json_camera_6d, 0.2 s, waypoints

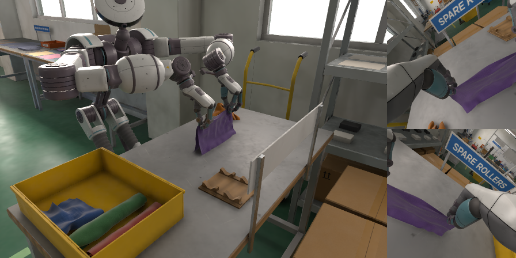R 42 -20 1186, -1 91 42, 81 25 -52, 0, tips 20 46 154, 28 63 155, 6 62 153. L 178 -96 1363, -1 91 42, -82 -25 52, 0, tips 20 -48 154, 32 -62 155, 6 -64 154. Base. Camera 1465, 1 -91 -42
{"right": {"position": [0.042, -0.020, 1.186], "rotation": [0.583, -0.339, 0.739, 0.813, 0.255, -0.524], "gripper": 0.000, "thumb": [0.020, 0.046, 0.154], "index": [0.028, 0.063, 0.155], "middle": [0.006, 0.062, 0.153]}, "left": {"position": [0.178, -0.096, 1.363], "rotation": [-0.573, 0.341, -0.745, -0.820, -0.247, 0.517], "gripper": 0.000, "thumb": [0.020, -0.048, 0.154], "index": [0.032, -0.062, 0.155], "middle": [0.006, -0.064, 0.154]}, "base": [0.000, 0.000, 0.000]}

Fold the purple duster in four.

{"right": {"position": [0.023, -0.053, 1.187], "rotation": [0.602, -0.330, 0.727, 0.798, 0.265, -0.541], "gripper": 0.000, "thumb": [0.025, 0.076, 0.141], "index": [0.029, 0.042, 0.146], "middle": [0.007, 0.054, 0.150]}, "left": {"position": [0.168, -0.131, 1.357], "rotation": [-0.598, 0.337, -0.727, -0.801, -0.260, 0.539], "gripper": 0.000, "thumb": [0.025, -0.080, 0.140], "index": [0.028, -0.042, 0.145], "middle": [0.007, -0.054, 0.149]}, "base": [0.000, 0.000, 0.000]}
